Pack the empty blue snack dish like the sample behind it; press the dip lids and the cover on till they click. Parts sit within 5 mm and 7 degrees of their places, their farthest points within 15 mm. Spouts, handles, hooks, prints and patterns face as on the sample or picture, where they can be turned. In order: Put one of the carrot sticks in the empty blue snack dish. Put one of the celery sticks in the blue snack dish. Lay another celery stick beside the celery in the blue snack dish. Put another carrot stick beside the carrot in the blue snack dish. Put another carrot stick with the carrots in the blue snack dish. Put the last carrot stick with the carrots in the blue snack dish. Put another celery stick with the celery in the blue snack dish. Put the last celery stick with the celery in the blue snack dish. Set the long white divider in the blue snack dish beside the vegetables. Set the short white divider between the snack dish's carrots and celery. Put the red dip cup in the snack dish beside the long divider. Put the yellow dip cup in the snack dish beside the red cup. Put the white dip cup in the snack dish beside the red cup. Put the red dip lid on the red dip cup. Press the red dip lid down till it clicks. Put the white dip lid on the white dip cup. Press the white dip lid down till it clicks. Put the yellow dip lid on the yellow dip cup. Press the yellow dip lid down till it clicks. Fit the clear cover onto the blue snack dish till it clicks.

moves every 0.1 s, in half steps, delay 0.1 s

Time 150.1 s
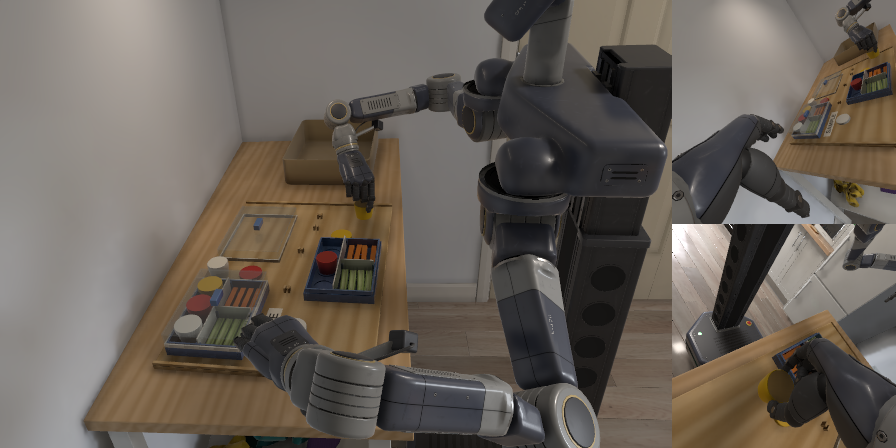C532 R509672550501600500537500407027t515517624i516574625m506543568r490540560l479539555e569617598 L478636377479591535548541422096t515512623i521394624m504394625r487393622l472396602e559642354

R435496421m500500497r500501497l500501498e415506473
R439500424e417504467
R445500430e425500465
R457498446m500501498r499501499l500501499e447500472
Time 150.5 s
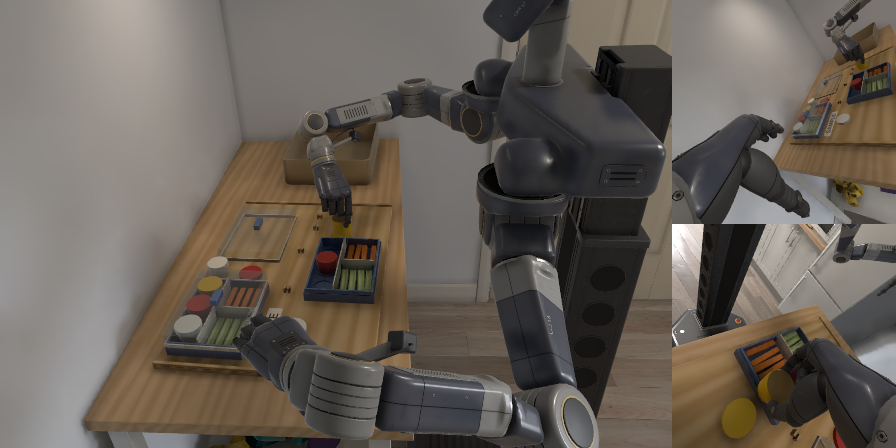C532 R495672532501600500537499407027t515517624i516574625m506543565r491541557l479540552e550618592 L477636377479591535548541422096t515512623i521394624m504394625r487393622l472396602e559642354

R472498465e464502479
R487498484e483504489
Rm500501499r500501499l500501499e496500497
hold
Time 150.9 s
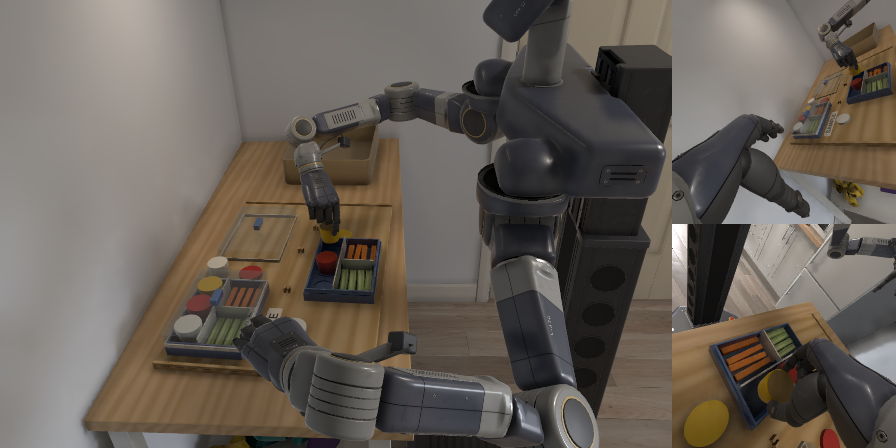C532 R489672525501600500537500407028t515517624i516574625m506544563r490542557l478541552e541618588 L477636376479591535548541422096t515512623i521394624m504394625r487393622l472396602e559642354

hold
hold
hold
R502514499501502502500
R501532497
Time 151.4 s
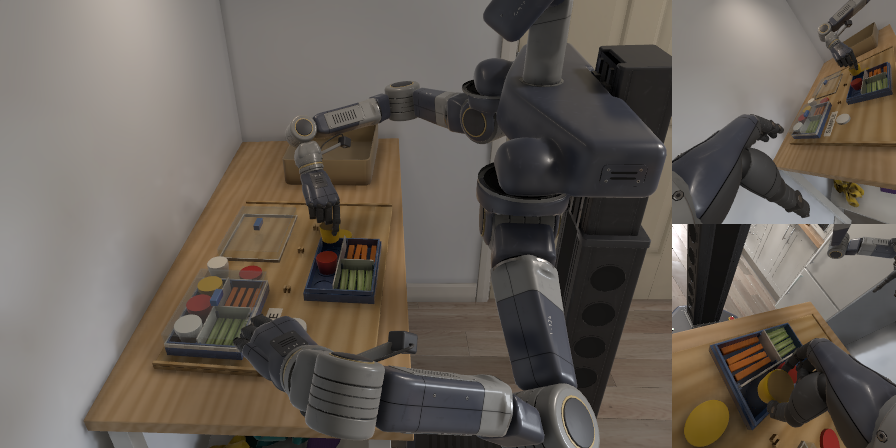C532 R489672526501600500537499407028t515517624i516574625m506545563r490542556l478542551e541618588 L477636376479591535548541422096t515512623i521394624m504394625r487393622l472396602e559642354

R502542499501500502500
R503544501e497518495
R503534501e494514494
R500522500e495508496
